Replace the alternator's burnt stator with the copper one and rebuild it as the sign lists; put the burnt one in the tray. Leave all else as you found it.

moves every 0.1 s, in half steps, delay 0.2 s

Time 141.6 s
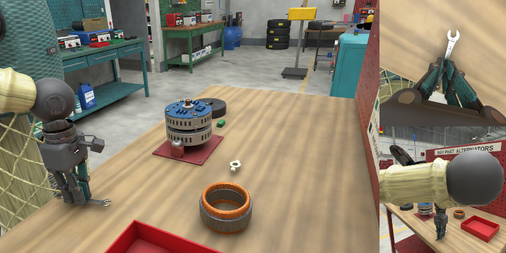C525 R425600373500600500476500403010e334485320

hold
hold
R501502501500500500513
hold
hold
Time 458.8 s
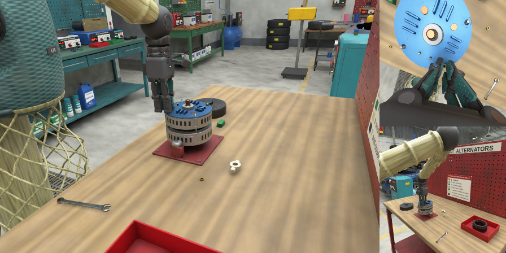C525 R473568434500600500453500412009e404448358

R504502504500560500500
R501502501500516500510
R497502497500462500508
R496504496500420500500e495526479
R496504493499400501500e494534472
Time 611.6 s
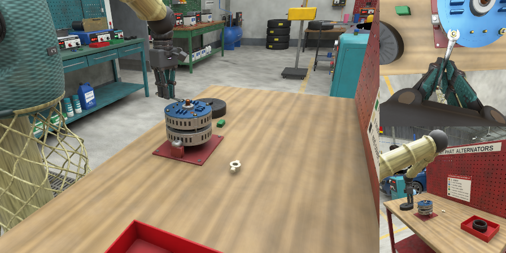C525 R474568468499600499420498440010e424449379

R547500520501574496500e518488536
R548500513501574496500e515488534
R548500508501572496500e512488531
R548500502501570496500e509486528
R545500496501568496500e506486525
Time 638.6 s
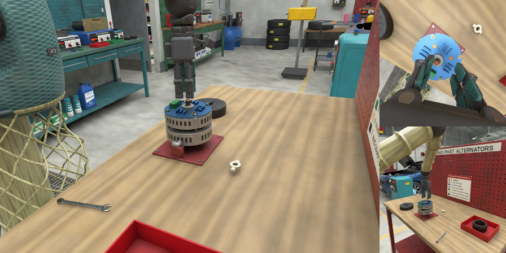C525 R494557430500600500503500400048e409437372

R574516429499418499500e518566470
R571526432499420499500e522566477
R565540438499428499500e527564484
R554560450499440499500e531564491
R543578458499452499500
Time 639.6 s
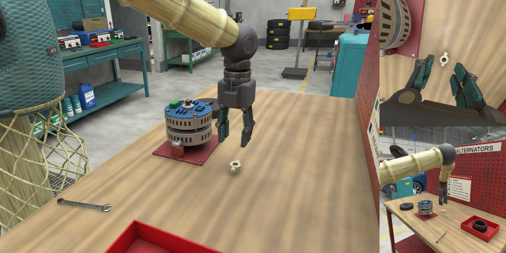C525 R521581403499600500589501454048e421467364

Re500502500
hold
hold
hold
hold
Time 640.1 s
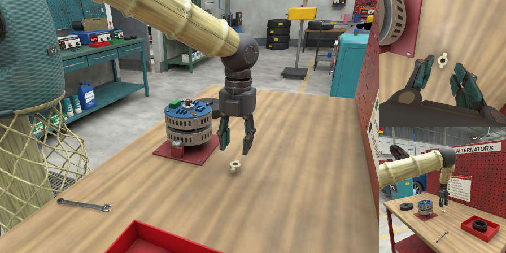C525 R522584402500600499590500456048e423471364

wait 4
R500514503503500500500
R500530503503502500500
R501548501
R501556501
R500548503
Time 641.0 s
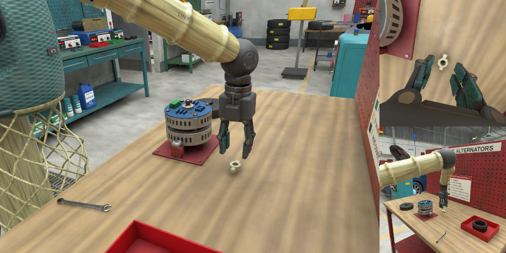C525 R522588403500600501589500455048e423473364

R499534501
R499524499e504518499
R499518499
hold
R500504503
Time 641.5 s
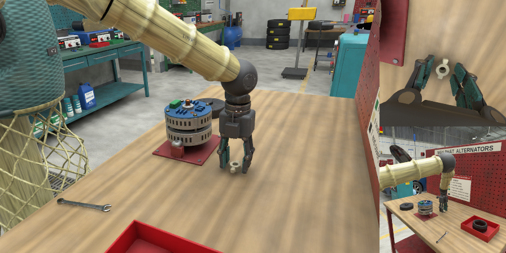C525 R522600403500600501589500455048e426479365

hold
R499498501500500500466
hold
hold
hold
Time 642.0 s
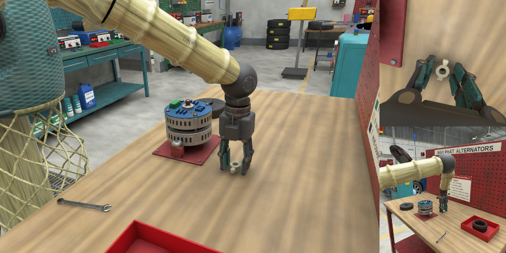C525 R522600403500600501589500455026e427479366

hold
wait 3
R500480503
R500458503
R496430504e483464492
R492412509e474454489
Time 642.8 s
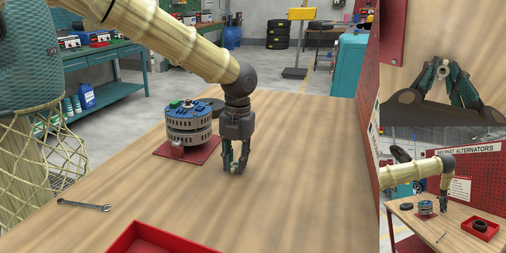C525 R522599403500600501589500455026e426478365

R483404517e473448491
R475406529e472448492
R470408537e470448493
R465414539e470448496
R465424539e474456498
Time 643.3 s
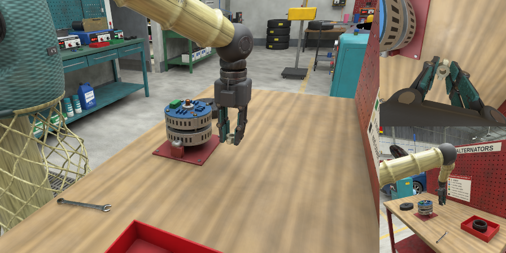C525 R518574407501600501589500455026e418463363

R465438539
R458456549
R447470560
R438476570e486468506
R433476575e486470506
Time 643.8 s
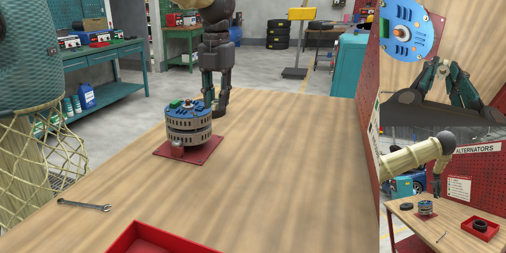C525 R509558417501600501589500455026e412454362

R440478568e489474509
R452484556e493478510
R467496537e499488507
R482508522e504498504
R493508510
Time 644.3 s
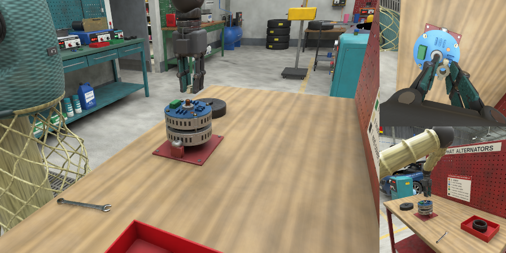C525 R492552436500600500590500455026e409445365

hold
hold
hold
R500500500
hold
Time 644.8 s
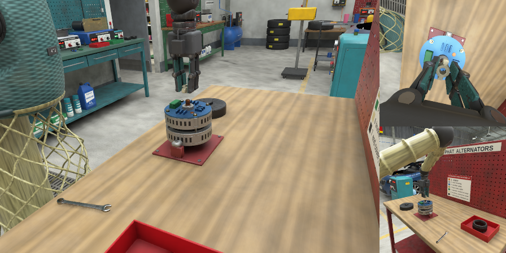C525 R490554438500600501589500455026e409445365

hold
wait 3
R499514501500498500500
R499530504
R500532503500498500500
R500524503
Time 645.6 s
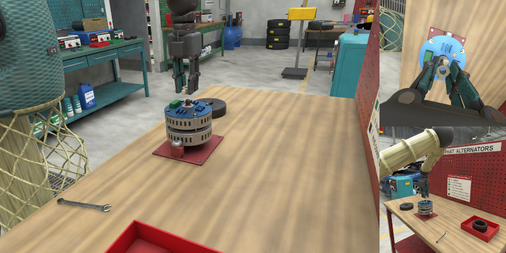C525 R490557438500600501590500456026e410446365

R499520501
R499520501e508512500
R499522501e508514500
R500526500e509510503
R500528500e509510503
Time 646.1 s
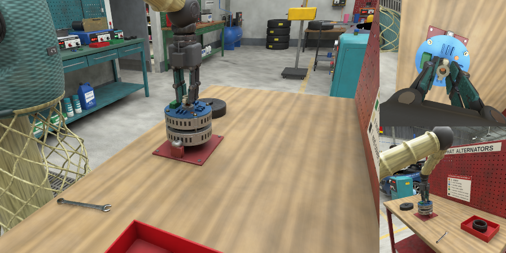C525 R490563438500600501590500457026e413449366

R500528500e510512501
R500524500e508514500
hold
hold
hold
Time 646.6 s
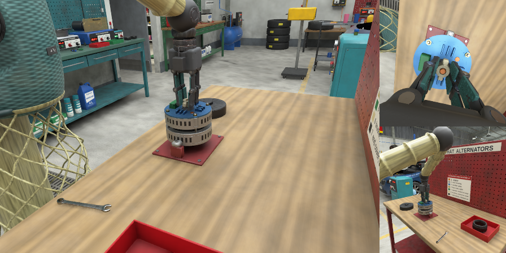C525 R490565438501600501590500457026e413450366

hold
R500508500
R500498500
R500496500
R500494500
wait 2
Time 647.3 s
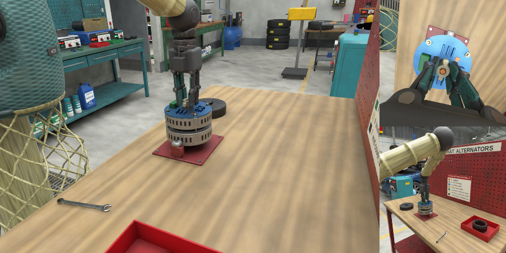C525 R490565438500600501590500457026e413449366

hold
R499498501
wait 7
R499500501500500500516
hold
hold
hold
R501494501
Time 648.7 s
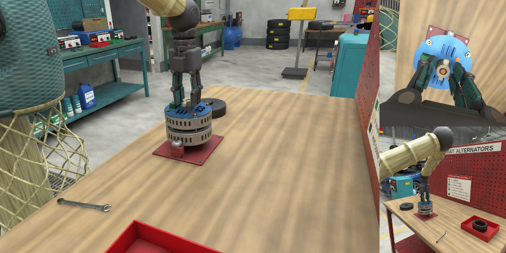C525 R490564438500600501590500457042e413449366

R500476503
R502458510
R508460530
R515472553497500500516e525484538
R523490577e543492553
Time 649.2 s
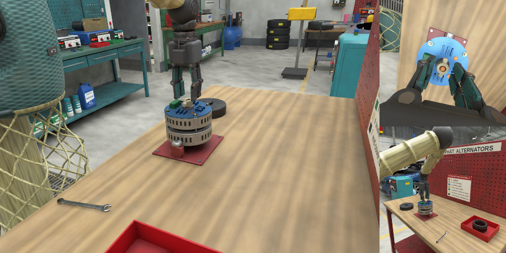C525 R491559439500600501590500457042e412447366

R527504596500500500500e556498568
R527512604e559502577
R526516603e558506578
R527520601e557510580
R527526599e554514580
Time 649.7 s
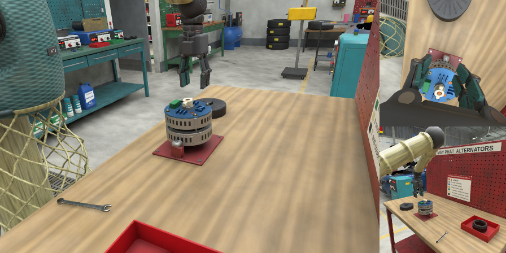C525 R498558465500600500590500457058e427445386

R526532600501502499500e552520581
R526534597e548524580
R524534596e547528581
R526532594e544530581
R524532590e538530579
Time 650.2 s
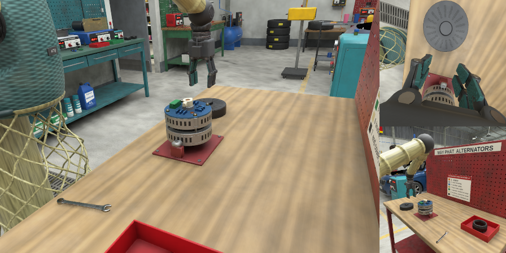C525 R505567492500600500590500456058e441451409

R521530579e532530570
R515528553
R509522528
R502512510
hold
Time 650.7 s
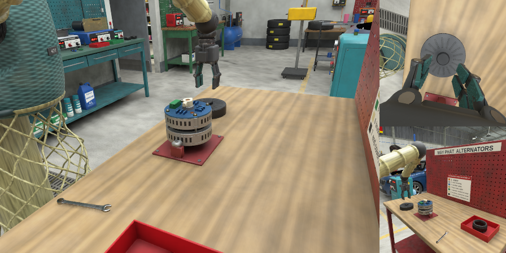C525 R510574509500600500590500456058e448457423

R500500500
hold
hold
hold
hold
hold
